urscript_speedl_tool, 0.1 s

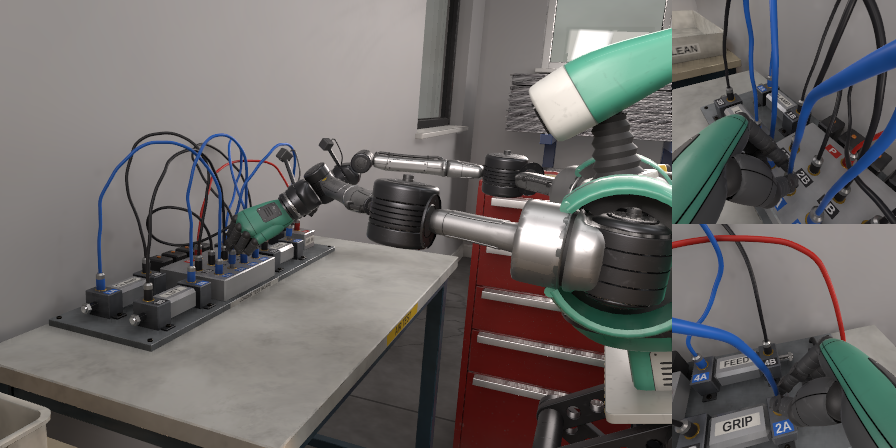R -93 306 1434, -47 79 -40, -60 4 80, 0, tips 16 40 125, 17 55 127, 7 45 63, -10 43 56, -22 42 51. L -190 309 1166, -48 76 43, 68 2 73, 0, tips 15 -38 125, 16 -56 127, 7 -44 70, -10 -41 62, -21 -40 56. Base. Camera 413, 1 21 98, 100 -5 0

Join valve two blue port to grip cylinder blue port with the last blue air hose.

speedl(in_tool([-0.039, 0.007, 0.046, 0.06, 0.00, 0.04]), a=5) # right
rq_move(255) # right
set_thumb([0.000, 0.000, 0.000]) # right
set_index([0.000, 0.000, 0.000]) # right
set_middle([0.000, 0.000, 0.000]) # right
set_ring([0.000, 0.000, 0.000]) # right
set_little([0.000, 0.000, 0.000]) # right
speedl(in_tool([-0.043, 0.004, 0.050, 0.00, 0.00, 0.00]), a=5) # left
rq_move(254) # left
set_thumb([0.000, 0.000, 0.000]) # left
set_index([0.000, 0.000, 0.000]) # left
set_middle([0.000, 0.000, 0.000]) # left
set_ring([0.000, 0.000, 0.000]) # left
set_little([0.000, 0.000, 0.000]) # left
set_base([0.000, 0.000, 0.00])
